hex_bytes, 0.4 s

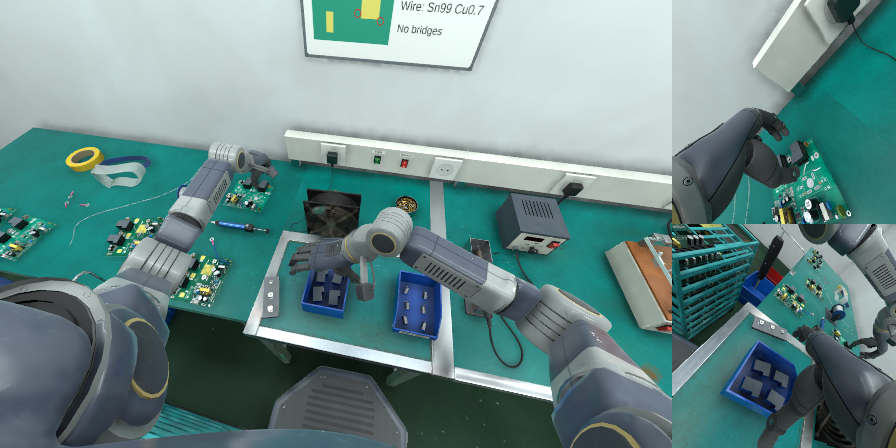R -20 583 260, 0 100 0, -98 0 18, 96, tips 15 -36 106, 21 130 107, 4 131 108, -13 131 105, -31 124 84. L -249 617 633, -15 98 13, -26 8 -96, 50, tips 15 -14 124, 23 -79 125, 6 -79 125, -10 -40 66, -21 -39 59. Base. Head 10 54. Camera 680, 0 81 59, 100 0 0

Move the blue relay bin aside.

7CB80D9898008008000008008AC88880076387A7FF76387E8007598888247758968008008008008008007B9800800800800800800800800800800800800800800800800800800800800
